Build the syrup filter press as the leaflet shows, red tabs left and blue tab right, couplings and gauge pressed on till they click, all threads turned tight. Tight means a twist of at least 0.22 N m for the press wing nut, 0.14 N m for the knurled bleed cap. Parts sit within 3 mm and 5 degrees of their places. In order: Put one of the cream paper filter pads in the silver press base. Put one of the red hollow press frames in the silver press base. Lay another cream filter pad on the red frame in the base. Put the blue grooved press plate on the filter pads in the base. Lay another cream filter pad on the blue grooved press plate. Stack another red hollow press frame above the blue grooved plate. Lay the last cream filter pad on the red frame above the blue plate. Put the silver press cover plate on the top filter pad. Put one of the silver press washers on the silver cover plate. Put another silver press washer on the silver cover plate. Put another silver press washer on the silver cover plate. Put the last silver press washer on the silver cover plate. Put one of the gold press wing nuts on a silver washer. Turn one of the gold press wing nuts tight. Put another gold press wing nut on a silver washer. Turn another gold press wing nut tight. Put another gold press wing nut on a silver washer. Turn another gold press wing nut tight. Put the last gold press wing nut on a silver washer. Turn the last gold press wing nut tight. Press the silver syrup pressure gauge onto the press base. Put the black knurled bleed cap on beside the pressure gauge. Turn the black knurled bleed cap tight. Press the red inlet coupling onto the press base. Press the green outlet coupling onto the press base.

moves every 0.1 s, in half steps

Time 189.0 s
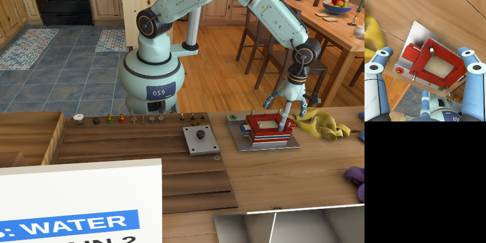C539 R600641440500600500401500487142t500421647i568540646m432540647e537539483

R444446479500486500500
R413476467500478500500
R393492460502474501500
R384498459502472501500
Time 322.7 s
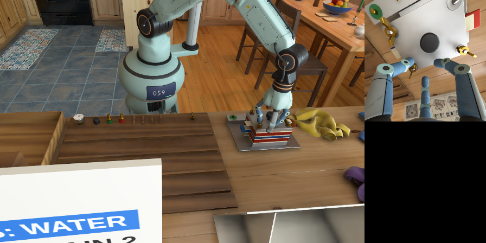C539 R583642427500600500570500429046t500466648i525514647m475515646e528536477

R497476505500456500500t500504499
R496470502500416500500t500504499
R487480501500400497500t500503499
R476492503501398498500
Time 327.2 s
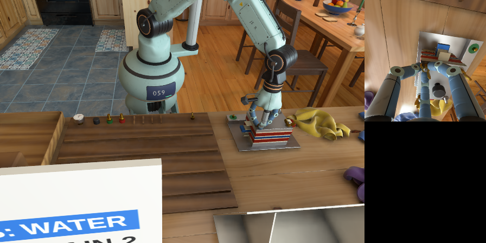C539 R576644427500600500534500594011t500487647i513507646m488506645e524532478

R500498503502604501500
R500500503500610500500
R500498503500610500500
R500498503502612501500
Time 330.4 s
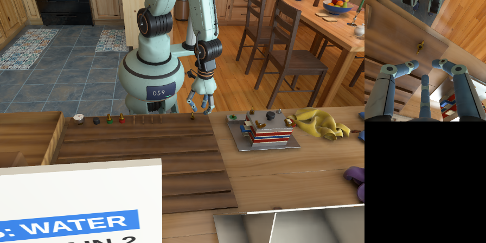C539 R524653462501600500599499511033t500476646i522512647m479512647e502511490

R452532532499498502500
R469524519
R486512510
hold
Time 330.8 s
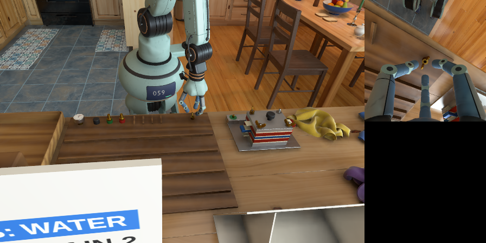C539 R519658465500600500599500511033t500476646i522512647m479512647e502512488

hold
R498520499
R498540499
R501542498
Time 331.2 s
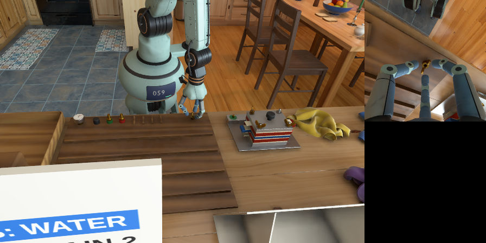C539 R518663465500600500599500511033t500476646i522512647m479512647e504516484

R501532498500502500500
R500518500
hold
hold
Rt500504500i495498499m504498500
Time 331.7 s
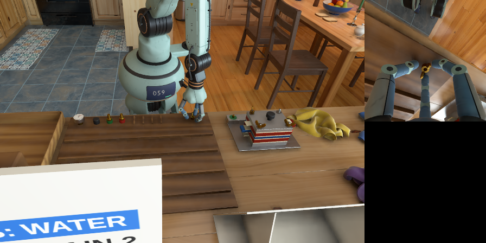C539 R518666465500600500599500511033t500476646i522512647m479512647e506519481

hold
Rt500504500i495498500m504498500
Rt500504500i496498500m504498500
Rt500504500i496498500m504498500
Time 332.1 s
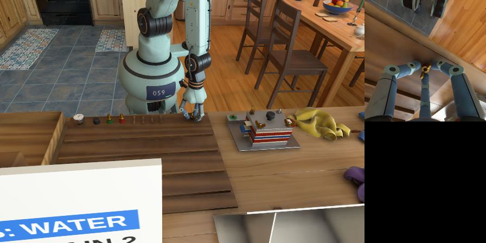C539 R518666465500600500599500511023t500480646i517510647m483510647e506519481

Rt500504500i496497500m504497500
Rt500504500i496497500m504497500
Rt500504500i496497500m505497500
Rt500499500i500500499m505497500
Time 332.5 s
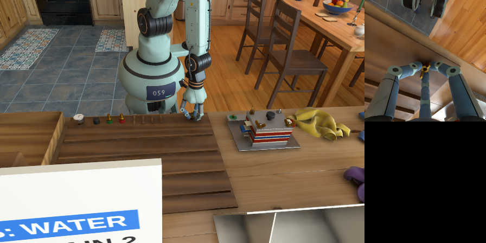C539 R518666465500600500599500511015t500484647i513508647m487508647e506519481

Ri500500499m505497499
Rt500503499i496497498m503498498
Rt500508497i491495496m505496496
Rt500511496i487492494m508495495
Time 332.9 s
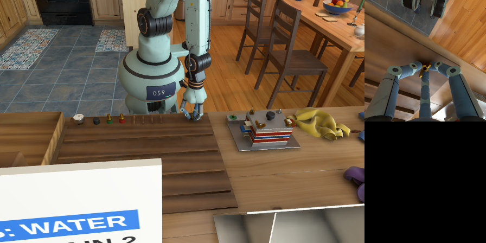C539 R518666465500600500599500511013t500484647i513508647m489506647e506519481

Rm510495495
R500496500t500510496i489491494m510495495
R500482500
R503466500500498500500i490491494
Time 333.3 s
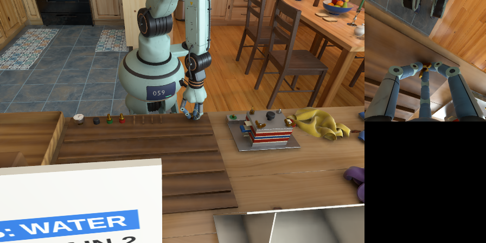C539 R518665465500600500599500510011t500485647i512508647m490506646e505518482

R520454497500492500500
R542448493500486500500
R569442490500478500500
R587440486500472500500
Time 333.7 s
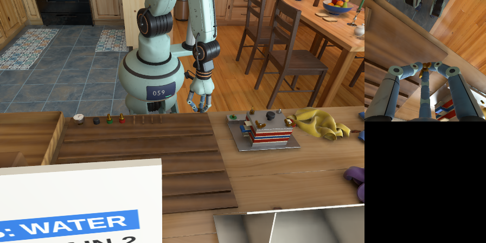C539 R527653464500600499598500521011t500485647i512508647m490506646e503511491

R598436484501468498500
R598438484503468500500i490490493m509496495
R598440484501466498500
R600446483501466498500
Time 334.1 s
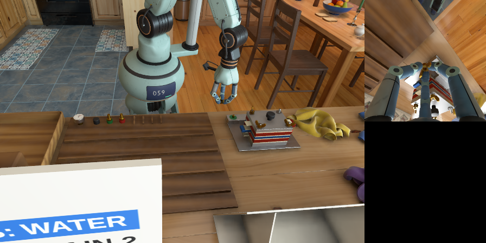C539 R548640460500600500590500544011t500485647i512507647m490506646e506510496

R603458483500466500500
R607472481500464500500
R612486482501462498500
R614494481501462498500
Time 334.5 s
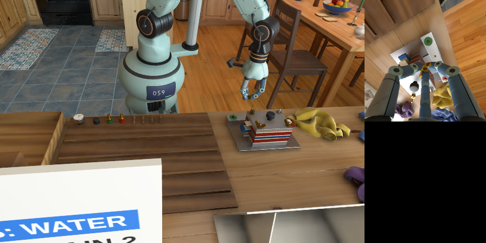C539 R572633456499600500574500567011t500485647i512507647m490506646e516516494

R612498482500462497500
R609502482500464497500
R597510486500468497500
R578520487500474497500t500510495i490490494m507496496
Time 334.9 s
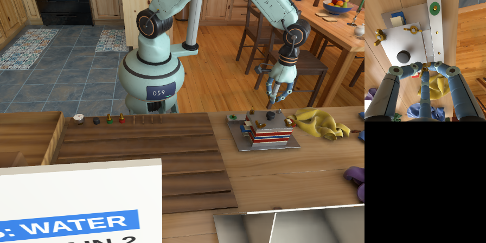C539 R595633453499600500554500584011t500485647i512507647m490506646e531527491

R546526491498486499500
R518530496498494499500
R504518498
hold
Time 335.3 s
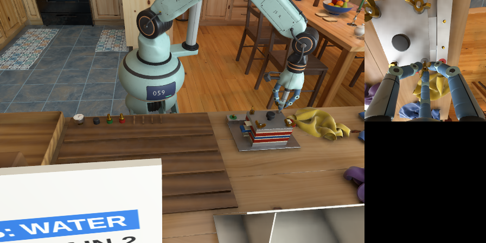C539 R602638451500600500547500588011t500485647i513507647m490506646e536534489

hold
hold
hold
R500508500
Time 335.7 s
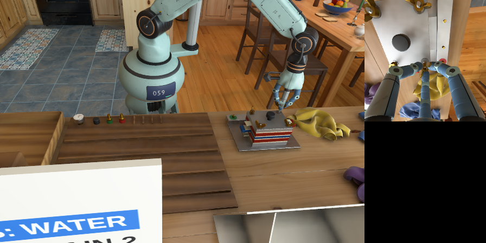C539 R602638451500600500548500588011t500485647i513507647m490506646e536533489

R502512501t501510495i489490493m506497497
R502514501
R502512501
hold
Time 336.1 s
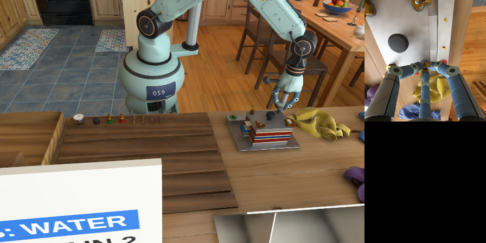C539 R602641451500600500548500588012t500485647i513507647m490506646e537535489

hold
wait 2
R500506500
R500512500500506500500
R500510497500538500500t501510495m505496497
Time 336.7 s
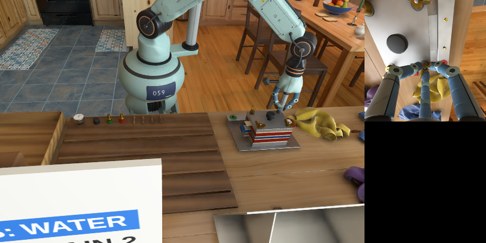C539 R602642451500600500549500587012t500485647i512507647m490506646e537535488

R500504497500572500500
R500504497500590500500
R500504497502592501500
R498504499502592501500
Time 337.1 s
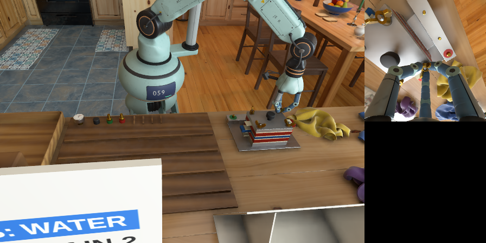C539 R602642451500600500590500543012t500485646i513507647m490507646e537536488

R498504499500586500500
R500504500500556500500
hold
hold
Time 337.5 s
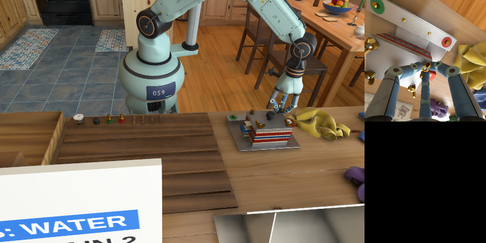C539 R602642451500600500600500503012t500485646i513507647m490507646e537536488

hold
Rt500505498i494495497m502498499
Rt500501500i499500500m501500500
Rt500498500i502501500m498501500
R500504500t500496500i504502500m496502500
Rt500490500i510505500m489506500
Rt500486500i513507500m485508500
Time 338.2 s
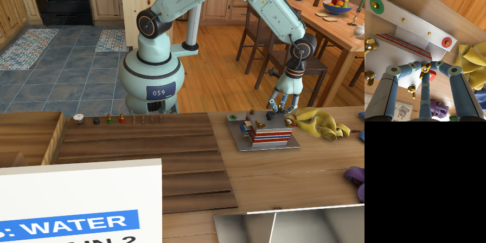C539 R602643451500600500600500503022t500480647i517509647m486509646e537536488

Rt500491500i509505500m489506500
Rm494503500
Ri501501500
hold
R502496501
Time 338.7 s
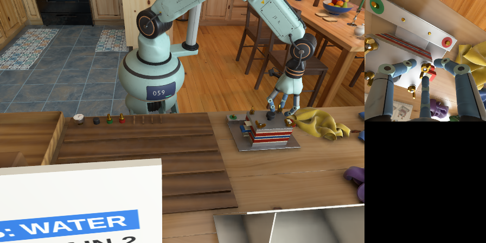C539 R602643451500600500600500503042t500471647i525514647m475515646e537536488

R505490503
R510490507
R515496510
R520500517
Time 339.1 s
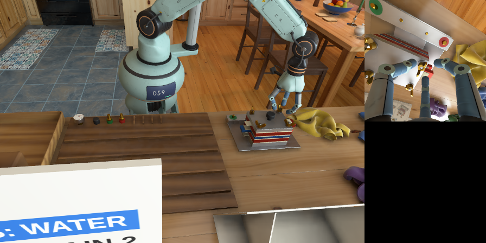C539 R604641452500600500600500503042t500471647i525514647m475515646e538536489

R524500522
R526500516
R531500505
R530502492t500503499
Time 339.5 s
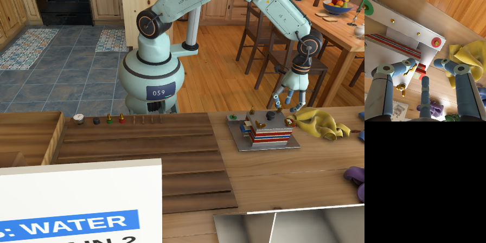C539 R609641455500600500600500503045t500467648i525514647m475515646e541538490

R527502480t500505499
R514502466t500506498
R499500457
R482502467
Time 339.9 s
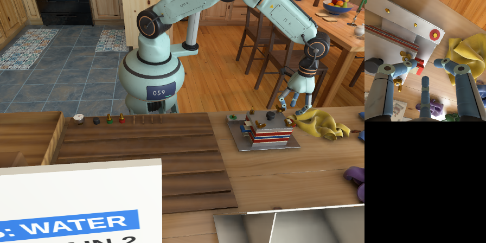C539 R612641450500600500600500503041t500473646i525514647m475515646e543543488

R472502480
R469502495t500497501
R467500508t500495502
R474502519t500493503
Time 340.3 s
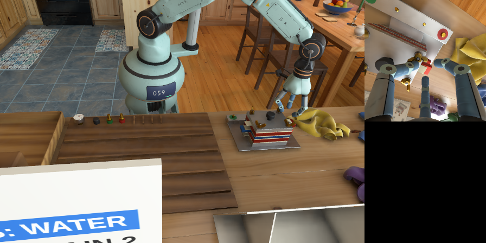C539 R607641448500600500600500503038t500477644i525514647m475515646e539539487

R485502531t500491503
R499504536t500491503
R514504532t500494502
R526502519
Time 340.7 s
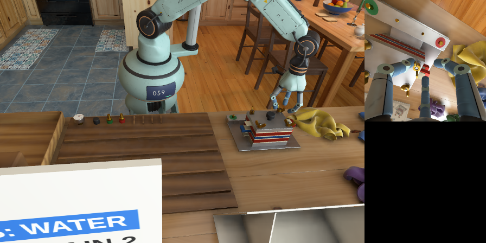C539 R606641454500600500600500504045t500466648i525514647m475515646e539537490

R533502506t500501500
R530502492t500504499
R525502479t500507498
R513500468t500509498
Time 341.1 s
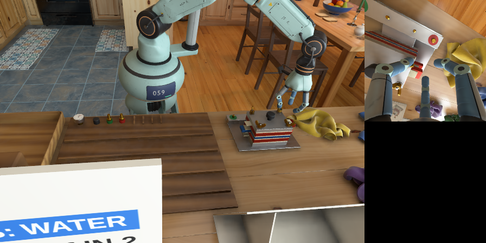C539 R612642455499600501600501503047t500465648i525514647m475515646e543542490

R497500456t500509498
R481500457
R472502477
R468502497t500498500
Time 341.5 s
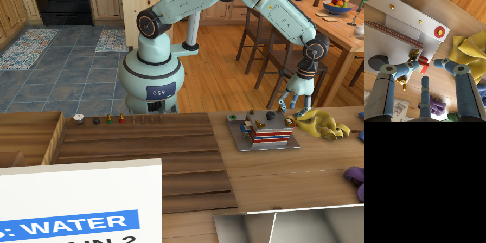C539 R610642448500600500600500503038t500477645i525514647m475515646e541542487

R469502509t500495501
R474502519t500493502
R485502531t500490503
R498502538t500491503
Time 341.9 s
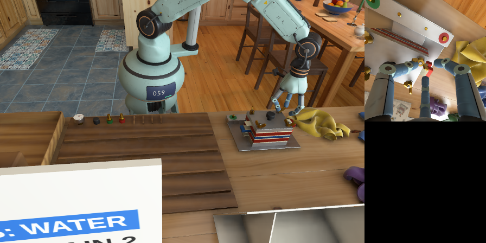C539 R605641451500600500600500503041t500473646i525514647m475515646e538537488

R514504532t500494502
R528502520
R533502506t500501500
R529502491t500504499
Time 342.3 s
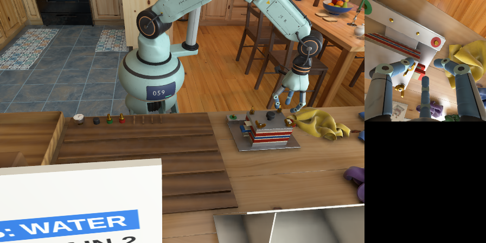C539 R610642455500600500600500503047t500464648i525514647m475515646e541539490

R524502477t500506499
R512500467t500508498
R497502456t500507498
R480502459t500504499
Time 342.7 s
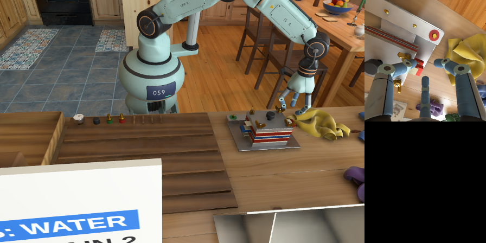C539 R612642451500600501600500502042t500472646i525515647m475515646e543543488

R470502476t500501500
R468502497t500498501
R469500512t500495501
R475502521t500494502
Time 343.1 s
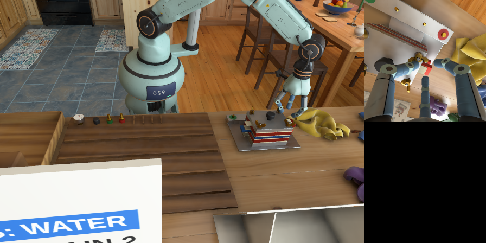C539 R607642448500600500600500503038t500477645i525515647m475515646e539539487

R485502531t500492502
R502504536t500492503
R517504532t500495502
R526502519
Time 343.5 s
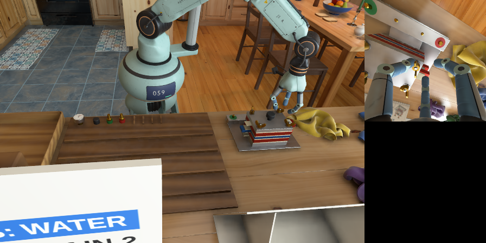C539 R607642454500600500600500504045t500467648i525515647m475515646e539537490

R531500505
R530502489t500504499
R525502476t500506498
R513500465t500508498
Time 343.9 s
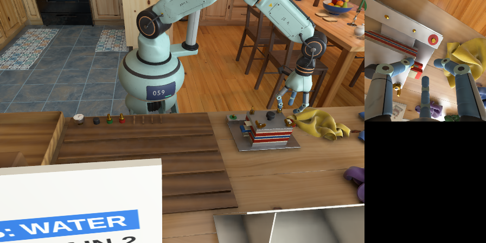C539 R612642454499600501600501502046t500465648i525514647m475515646e543542489

R496500458t500508498
R480502463
R469502478
R467502498
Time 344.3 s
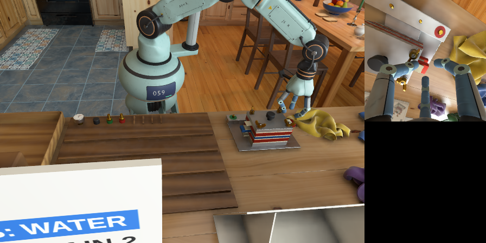C539 R610642448500600500600500503039t500477645i525515647m475515646e541542487

R469502512t500496501
R476502523t500494501
R487502532t500491502
R502502536t500492503
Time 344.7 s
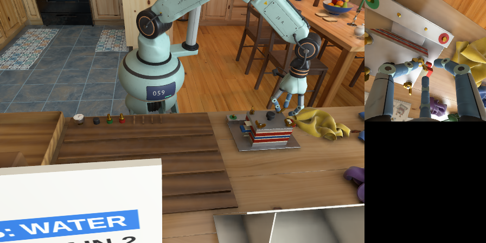C539 R605642451500600500600500503040t500474645i525515647m475515646e539537488

R516504533t500493503
R515500520
R501494508t500501500
R493484503500478500500t500503499
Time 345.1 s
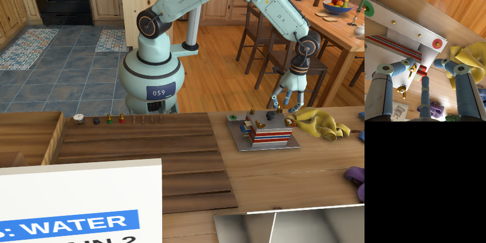C539 R607642456500600500600500503046t500466648i525515647m475515646e539537490

R496470499500438500500t500504499
R493474495500410500500t500504499
R485486487500400500500
R478498482500398500500
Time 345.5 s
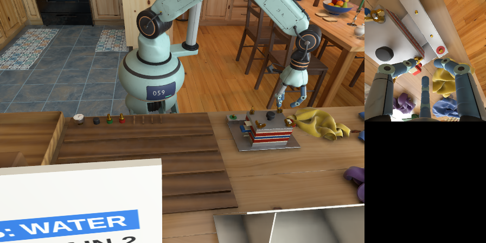C539 R605637454500600500581500559043t500470647i525515647m475515646e537534491

R476500478500398500500
R482500484500422500500
R492500494500462500500
R498500499
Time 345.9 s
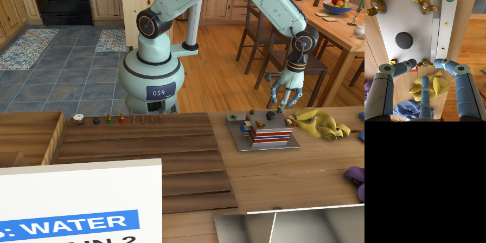C539 R601637451500600500538500593042t500471647i525515647m475515646e535533489

hold
hold
R500500500500458500500
R500500500500416500500
